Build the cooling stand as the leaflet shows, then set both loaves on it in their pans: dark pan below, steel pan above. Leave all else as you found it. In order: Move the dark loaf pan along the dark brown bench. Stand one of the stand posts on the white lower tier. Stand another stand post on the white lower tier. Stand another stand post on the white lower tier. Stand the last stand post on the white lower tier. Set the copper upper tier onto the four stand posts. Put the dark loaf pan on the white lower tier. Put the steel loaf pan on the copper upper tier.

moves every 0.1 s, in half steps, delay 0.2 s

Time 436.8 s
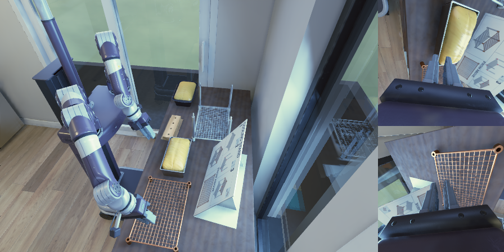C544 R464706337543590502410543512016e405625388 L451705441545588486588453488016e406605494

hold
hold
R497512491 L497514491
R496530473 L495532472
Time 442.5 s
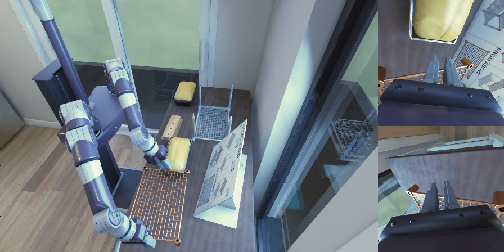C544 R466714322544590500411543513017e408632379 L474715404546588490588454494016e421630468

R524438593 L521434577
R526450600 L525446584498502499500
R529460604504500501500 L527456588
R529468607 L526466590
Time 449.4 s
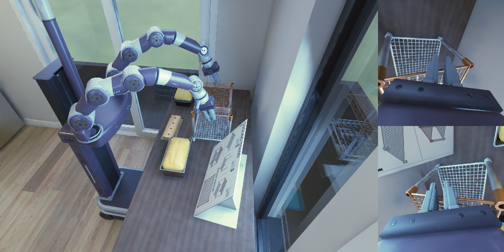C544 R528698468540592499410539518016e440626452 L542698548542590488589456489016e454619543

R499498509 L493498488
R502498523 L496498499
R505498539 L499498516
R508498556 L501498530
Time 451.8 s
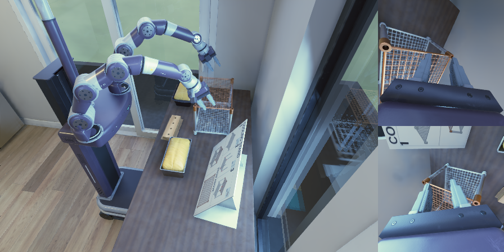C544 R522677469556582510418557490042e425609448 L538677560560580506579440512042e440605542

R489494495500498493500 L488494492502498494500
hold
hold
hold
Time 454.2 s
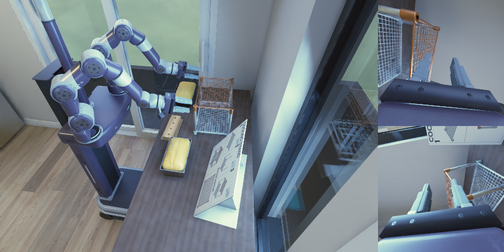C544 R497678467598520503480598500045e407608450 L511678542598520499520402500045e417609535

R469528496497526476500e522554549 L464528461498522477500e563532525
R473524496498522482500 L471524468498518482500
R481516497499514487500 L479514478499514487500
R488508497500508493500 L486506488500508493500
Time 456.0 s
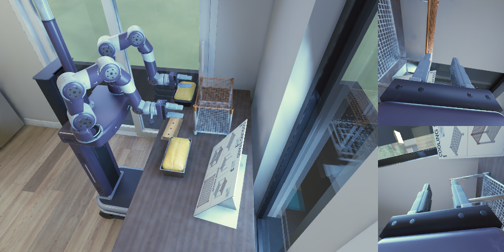C544 R488685469598500483500600501045e410620466 L500685536598501481501400499045e427617544

B470544500
B467549501
B464553501
B462556500
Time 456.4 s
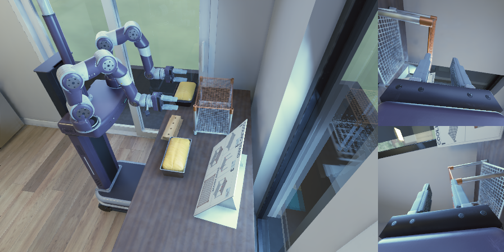C544 R479685489599500483501600500045e401620485 L491685557598501481501400499045e418617564

B462557500
B463556500
B464553501
B466549501
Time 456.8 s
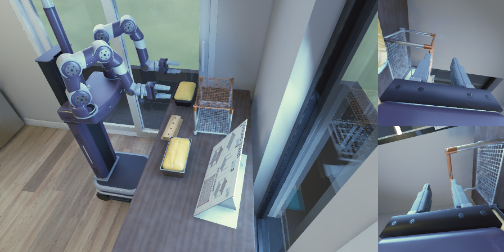C544 R466685519599500483501600500045e390620511 L478685586598501481501400499045e407617590

B470544500
B476537500
R501500496 B482528500
B487519500
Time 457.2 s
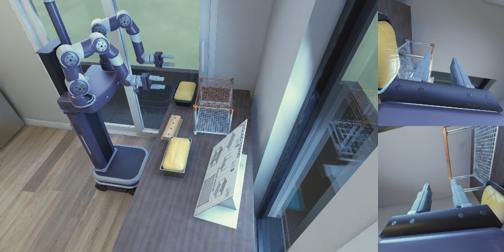C544 R457684537599499483501600500045e381620532 L469685604598501481501400499045e397617610

B493509500
hold
hold
hold
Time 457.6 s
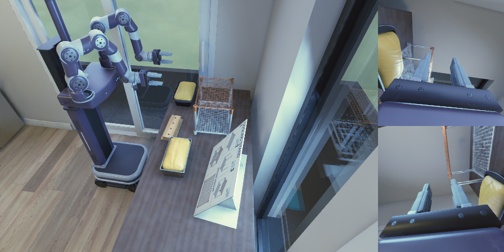C544 R455684542599499483501600500045e378620537 L467685609598501481501400499045e394617616

hold
hold
hold
hold
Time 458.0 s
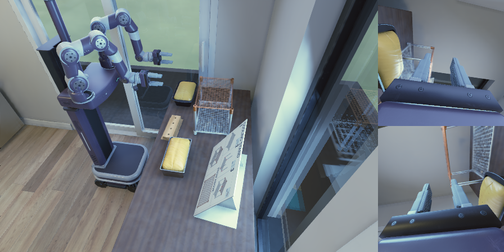C544 R456685542599500483500600500045e378621538 L467685609598501481501400499045e394617616

hold
hold
hold
R499522504 L499522504
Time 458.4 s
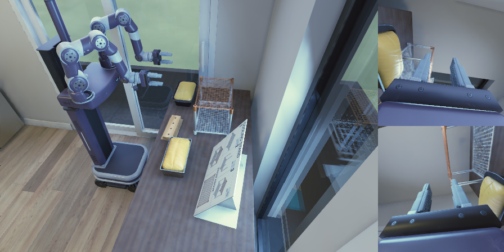C544 R456685542599500483500600500045e378621538 L467685609598501481501400499045e394617616

R501548513 L502548511
R505576521 L507574522
R506592526 L509592526
R506600526 L506598526
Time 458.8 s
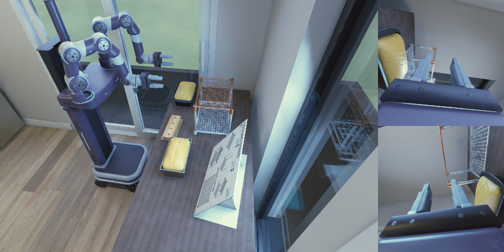C544 R456694544598499483501600500045e382629542 L468694611598501481501400499045e400626619

R505594525 L503594524
R502576518 L501574520
R499554512 L498552513
R498528506 L497526505
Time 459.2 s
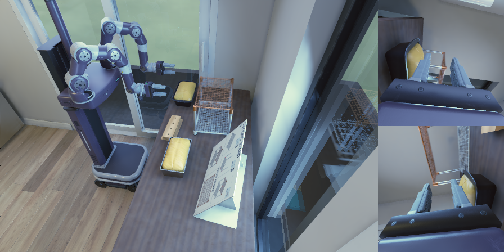C544 R458713549598499482501600500045e388647549 L470713617598501481500400499045e408644626

L497508501
hold
hold
R503524499 L503522495
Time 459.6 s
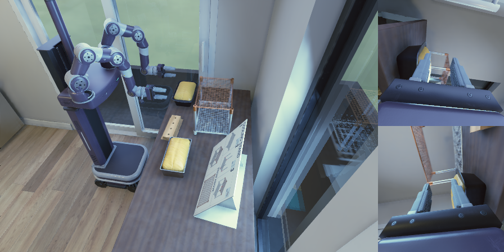C544 R458717550599499483501600500045e389650550 L470717618598501481501400499045e409648627

R509548501 L510548492
R521562502 L519564489
R532560500 L529560489
R548540494 L546538483
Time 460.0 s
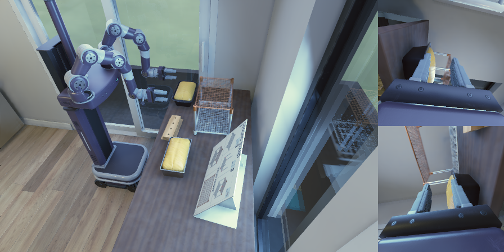C544 R460725551599499483501600500045e392658551 L472725617598501481500400499045e412656626

R562516491 L561514478
R570502489 L568500478
R569498491500500500495 L567498480500500500495
R555496501 L549498478
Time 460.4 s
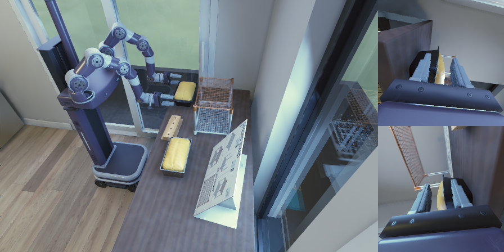C544 R473731550598499483501600500045e398666548 L485731613598500481500400499045e417662621

R536498507500500500490 L530498477501500503487
R515502506 L511502483
R503506502 L502504489500500500500
L498504492
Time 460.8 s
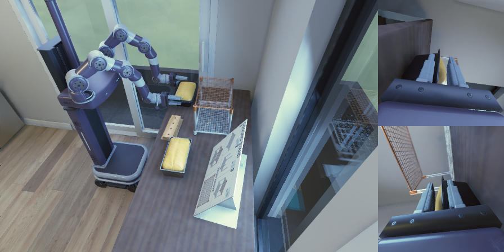C544 R482731550598499482501600500029e401669547 L493731610598501481501400499029e419663618

hold
hold
R499498502502498501470 L497500493500500500470
hold
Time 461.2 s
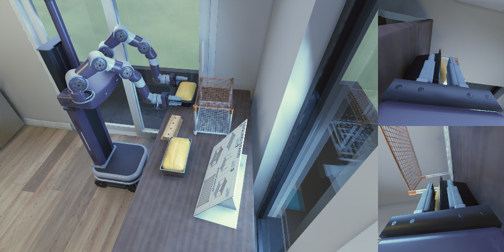C544 R482732550598499482501600500030e401670547 L493732610598501481501400499029e420664618

R499494504
L496498492
hold
R499498509
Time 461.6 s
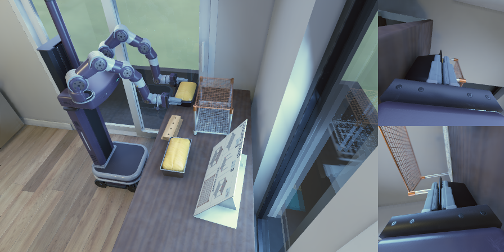C544 R482732550598500482500600500008e401669546 L493732610598501482500400499007e420665618

hold
hold
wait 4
R498476503 L497472493
R494452494 L496448492
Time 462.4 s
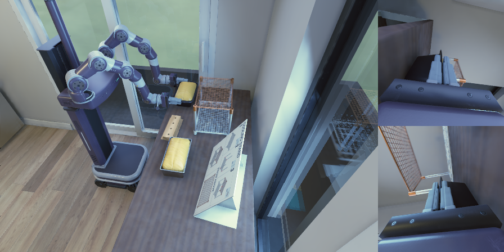C544 R482732550598500482500600501007e401669546 L493732610598501482501400499007e420665618

R489426478 L490426476
R479418457 L479418457
R475418440 L475416437
R477426427501500496500 L476422425499500497500
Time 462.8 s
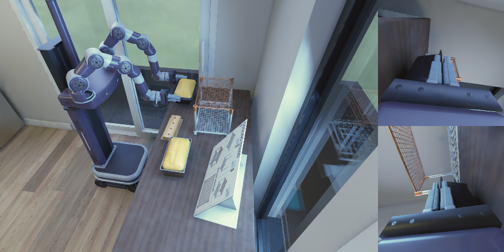C544 R480721546599501483499600500007e400656543 L491721606598502482502400499007e417652614

R485438415 L483434414
R495450407499500494500 L493448406
R504470401 L503468399
R511488399 L506488398498504499500
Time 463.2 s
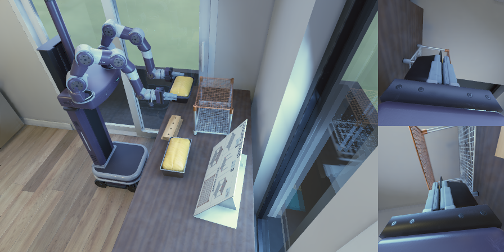C544 R477709529599501485499600500007e399643531 L487709589599502484502400498007e413641600

R504510401499500497500 L500510401498502499500
R495528407 L491530407
R491548421 L487546419
R497554437 L492552437
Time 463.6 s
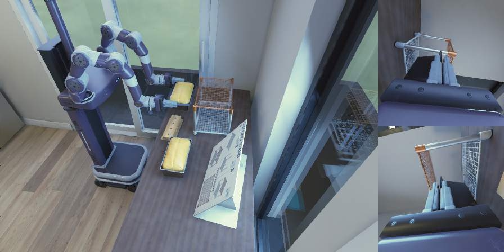C544 R478711508599501486499600500007e401645515 L488711569599501485501400499007e411644585

R511544462 L508544460
R525528481 L521530480
R521510495 L516514494
hold
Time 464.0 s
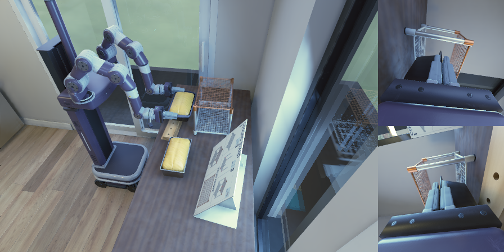C544 R481723499599501486499600500007e404655508 L491722559599501485501400499007e413655578

hold
hold
hold
R518492498 L516496498
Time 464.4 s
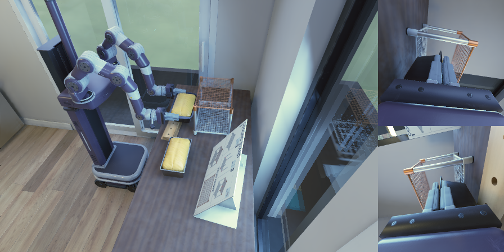C544 R481722499599501486499600500007e405656508 L491722559599501485501400499007e413655578

R537492496 L534496496
R547492495 L542496495
R548492494 L544494496
R549490495 L545492494
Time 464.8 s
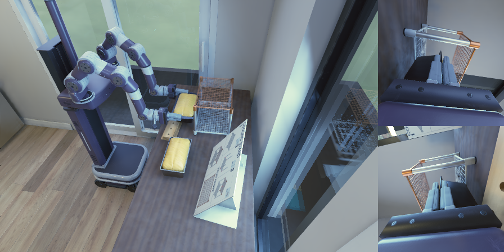C544 R489722498599501486499600500007e406657507 L499722558599501485501400499007e416657578

R551492493 L548494494
R553494493 L551496493
R556494492 L553494493500502500500
R556492492 L553494493
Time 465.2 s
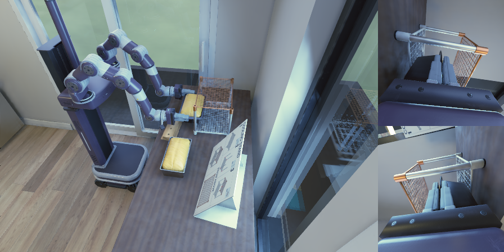C544 R499722497599500486500600500007e409661507 L509722557599501485501400499007e419661579

R554492491 L553494493
R554494491 L555494494
R554494491 L555494494
R554494491 L554494495
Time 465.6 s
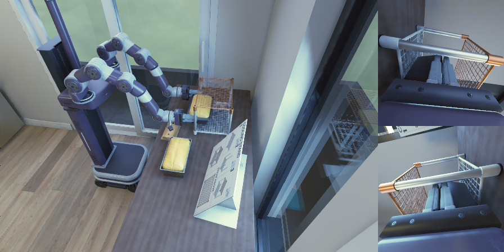C544 R513722494599500486500600500007e413666506 L523722555599501485501400499007e423667579

R552494491501500498500 L551494496
R536502493 L536502497
R517510497 L517510500
R503508499 L503508502
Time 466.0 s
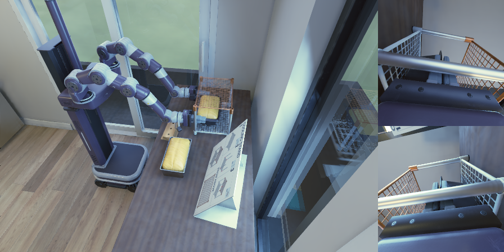C544 R524724493599501486499600501007e415674505 L533724553599502485502400499007e427674580

hold
hold
hold
hold
